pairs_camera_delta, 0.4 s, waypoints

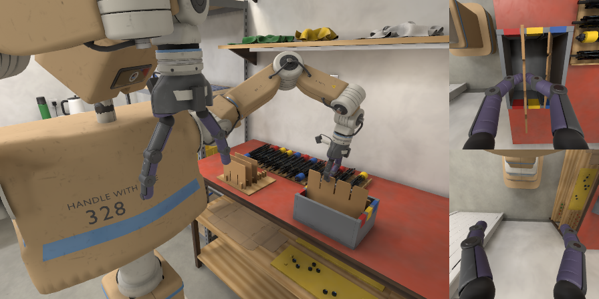R -52 34 387, 4 92 39, 74 -28 61, 126, tips 0 -74 146, 0 74 147. L 374 102 890, -6 88 48, 73 -28 62, 0, tips 0 8 145, 0 -6 146. Base. Camera 1447, -4 -92 -39

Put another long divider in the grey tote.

R: position x=+0 y=+0 z=+0 | L: position x=-1 y=+10 z=+6 rotation rx=-0.6 ry=+0.1 rz=-0.3 thumb thumb_x=+0 thumb_y=-19 thumb_z=-10 index index_x=+0 index_y=+25 index_z=-16 | base forward=+0 left=+0 turn_left=+0.0
